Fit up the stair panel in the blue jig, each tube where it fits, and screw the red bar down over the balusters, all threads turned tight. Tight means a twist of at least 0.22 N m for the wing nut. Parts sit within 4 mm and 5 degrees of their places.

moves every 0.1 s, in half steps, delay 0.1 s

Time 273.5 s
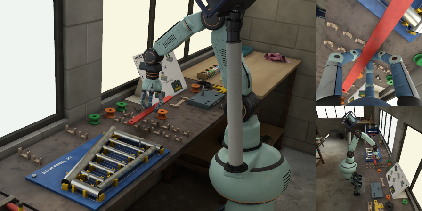C522 R503686695500600501412500548022t500471647i511509643m489509643e563570663

R464496408
R464496408
R465496406
R466496408
R464496408
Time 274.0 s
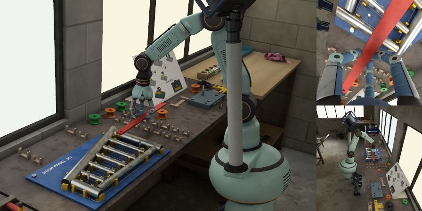C522 R493686670500600501413500549022t500471647i511509644m489509643e560570657

R464496408
R466498408
R465498406
R465498406
R464496408
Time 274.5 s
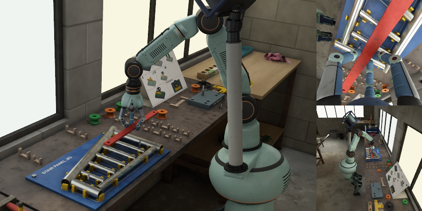C522 R484686644500600500413500549022t500471647i511509644m489509643e554572650

R465498410
R467502411
R469506417
R471510425
R477514439499502502500
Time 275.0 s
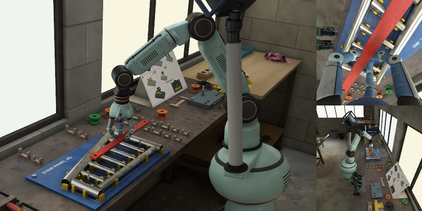C522 R474688620500600500413500549022t500471647i511509644m489509643e544578642

R483520458
R493524478
R498518495
R500508500
hold
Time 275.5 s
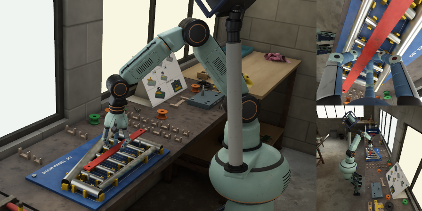C522 R471694612499600500413499550022t500471647i511509644m489509643e538582636

hold
hold
R500502509498500499500
R499512515
R498520513496500500500
R498522504
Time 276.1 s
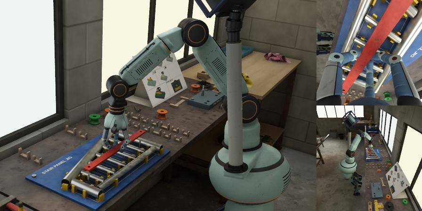C522 R471696614500600499413500550022t500471647i511509644m489509643e538583637

R500522500
R502520501498500499500
R502514501496500498500
R500508500496500498500
R500506500497500496500
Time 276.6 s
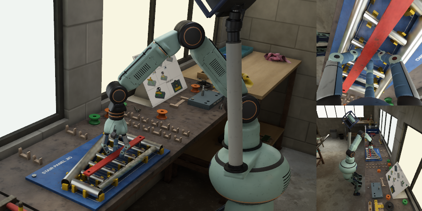C522 R471702614500600497413501550022t500471647i511509644m489509643e535585637

R500506500496500494500
R500506500496500494500
R499508502496500494500
R499510502496500494500
R499510502496500495500
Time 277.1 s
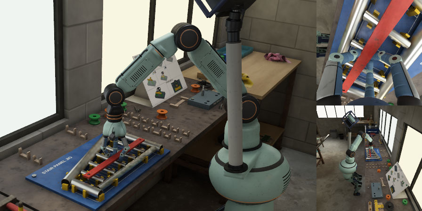C522 R471705614505600494414507550022t500471647i511509644m489509643e532588638

hold
hold
hold
R500502500t500514494i499495498m501495498
R502500501t500499500i500500501m501500500
